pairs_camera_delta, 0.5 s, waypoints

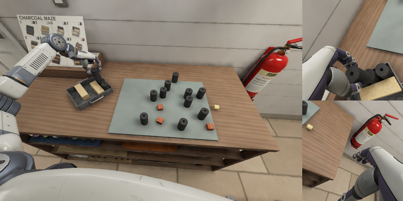R 569 112 341, 0 62 79, 21 -77 60, 96, tips 15 -12 123, 21 106 124, 4 106 125, -13 107 122, -28 104 102. L -335 -178 708, 1 62 78, -66 59 -46, 33, tips 15 -21 124, 24 -70 125, 6 -70 125, -10 -43 56, -22 -41 51. Base. Head 12 52. Camera 600, 0 -61 -79

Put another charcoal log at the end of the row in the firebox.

R: position x=+0 y=+0 z=+0 | L: position x=-44 y=-49 z=+38 rotation rx=+0.6 ry=-2.7 rz=-2.8 grip=-14 thumb thumb_x=+2 thumb_y=-19 thumb_z=-5 index index_x=-2 index_y=+10 index_z=-2 middle middle_x=+0 middle_y=+10 middle_z=-3 ring ring_x=+0 ring_y=+0 ring_z=+0 little little_x=+1 little_y=+1 little_z=+1 | base forward=+0 left=+0 turn_left=+0.0
